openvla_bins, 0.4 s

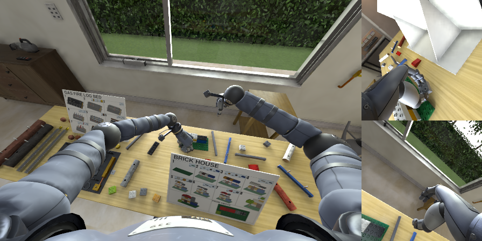R 212 -61 713, 0 62 78, 20 -77 61, 54, tips 15 12 124, 24 81 125, 7 81 126, -10 40 66, -22 40 59. L 23 171 775, 0 61 79, -83 -43 34, 25, tips 15 -27 124, 23 -67 125, 7 -67 125, -10 -41 57, -21 -40 52. Base. Head 0 52. Camera 766, 0 -62 -78

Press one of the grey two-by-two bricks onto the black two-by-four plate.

128 128 128 128 128 128 143 128 128 128 128 128 128 128 128 128 128 128 128 128 128 128 149 96 122 128 97 89 26 128 128 128 128 128 128 128 128 128 127 127 127 128 128 128 128 128 128 128 128
